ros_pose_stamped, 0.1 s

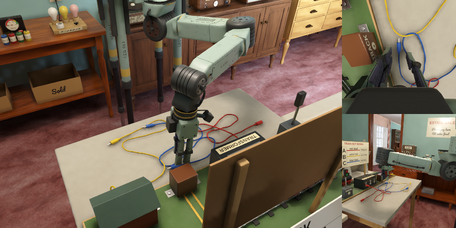R 746 -167 59, -1 -8 -100, -99 11 0, 36. Base. Camera 1258 -431 650, -72 33 -61, 42 91 -1
pose: {position: {x: 0.7461, y: -0.1669, z: 0.0593}, orientation: {x: 0.665, y: -0.746, z: 0.028, w: 0.031}}
gripper: {position: 0.0358}
base: {forward: 0.0000, left: 0.0000, turn_left: 0.000}

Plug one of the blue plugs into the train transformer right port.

pose: {position: {x: 0.7469, y: -0.1677, z: 0.0343}, orientation: {x: 0.669, y: -0.743, z: 0.009, w: 0.011}}
gripper: {position: 0.0235}
base: {forward: 0.0001, left: 0.0000, turn_left: 0.000}
